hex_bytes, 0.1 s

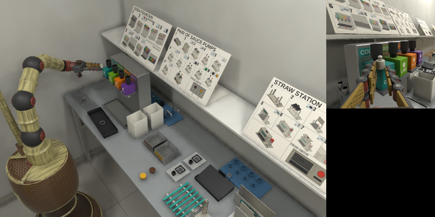R -470 1071 1688, 99 -1 -14, -14 0 -99, 19. Base. Camera 1398, -1 65 76, 100 2 0

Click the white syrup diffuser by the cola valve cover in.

75384E7938998017FFE9E800800800
